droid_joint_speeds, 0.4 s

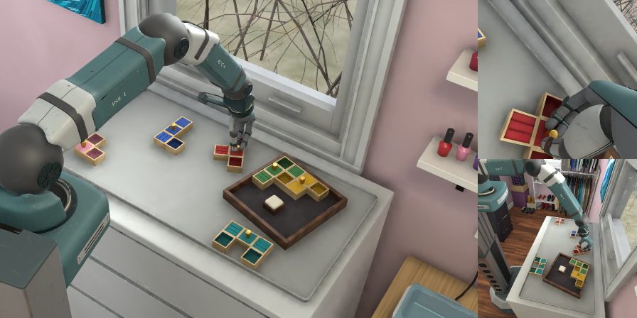R joints 16 73 68 21 -9, 667 -170 46, -33 0 -95, 94 -15 -32, 9, tips 16 36 123, 23 61 125, 6 59 124. Torso joints 980. Base. Camera -573 -545 1222, 70 21 -69, 34 -94 6

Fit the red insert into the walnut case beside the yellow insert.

[0.00, -0.02, 0.01, 0.01, 0.00, 1.00, 0.000, 0.003, 0.001, 0.000, -0.003, -0.002, 0.000, -0.003, 0.001, 0.000, 0.000, 0.000, 0.000]
